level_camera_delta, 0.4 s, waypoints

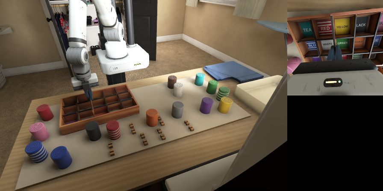R -281 461 615, -2 100 4, 93 0 38, 3. Base. Camera 559, -1 59 80, 100 2 0

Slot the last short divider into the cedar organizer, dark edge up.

R499511501497500498497 B500500500
